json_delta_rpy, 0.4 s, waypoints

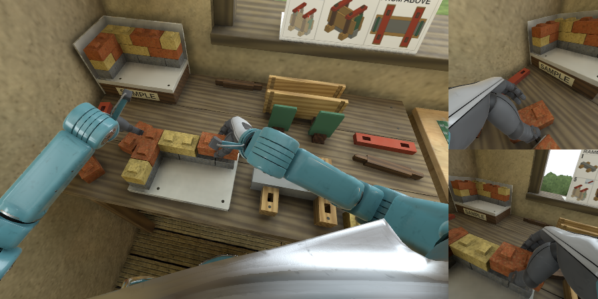R 427 -77 101, 22 47 -85, 90 -43 0, 46, tips 15 15 124, 21 76 125, 4 77 125. L 562 170 69, 31 -39 -87, -61 -78 13, 64, tips 15 -7 124, 21 -86 125, 4 -86 126. Base. Camera 130 -16 547, 52 -12 -84, -23 -97 0

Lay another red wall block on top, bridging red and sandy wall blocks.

{"right": {"position": {"x": -0.3, "y": 0.2, "z": 1.0}, "grip": 0.33, "thumb": {"thumb_x": 3.1, "thumb_y": 37.0, "thumb_z": -11.0}, "index": {"index_x": -0.5, "index_y": -24.8, "index_z": -7.0}, "middle": {"middle_x": 1.0, "middle_y": -14.7, "middle_z": -4.1}}, "left": {"position": {"x": 0.4, "y": -0.1, "z": -2.4}, "rotation": {"roll": -0.2, "pitch": -0.3, "yaw": 0.3}, "thumb": {"thumb_x": 0.0, "thumb_y": -0.2, "thumb_z": 0.0}, "index": {"index_x": 0.0, "index_y": 0.2, "index_z": 0.0}, "middle": {"middle_x": 0.1, "middle_y": -0.7, "middle_z": 0.0}}}
